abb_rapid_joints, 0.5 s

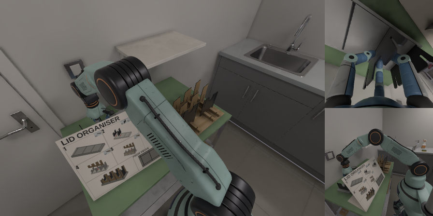R joints -9 45 74 -1 57 -84, 599 98 78, -1 -1 -100, -6 100 -1, 14, tips 0 -18 146, 11 8 146, -11 8 146. Torso joints 311. Base. Camera 30 157 685, 53 -46 -72, -65 -76 0
MoveAbsJ [-9.4,45.2,73.6,-1.3,56.6,-83.6], vmax, fine, tool0;
g_MoveTo 13.9;
Set_thumb [0.0,-17.5,146.3];
Set_index [10.8,8.2,145.8];
Set_middle [-10.9,8.2,145.8];
Set_torso [311.3];
Set_base [0.0,0.0,0.0];

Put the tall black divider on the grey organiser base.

MoveAbsJ [-9.6,40.8,72.5,-1.0,62.1,-83.3], vmax, fine, tool0;
g_MoveTo 28.5;
Set_thumb [0.0,-22.1,146.3];
Set_index [18.2,11.2,146.0];
Set_middle [-18.3,11.2,145.9];
